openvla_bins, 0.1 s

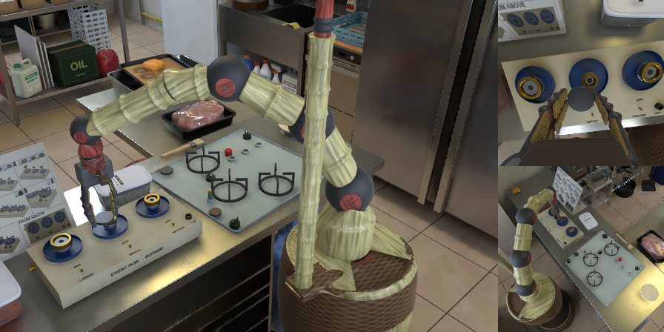R -426 139 1488, 0 84 54, 80 -33 50, 58. Camera 1960, 1 -84 -54

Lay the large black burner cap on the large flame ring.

109 134 121 128 124 126 94
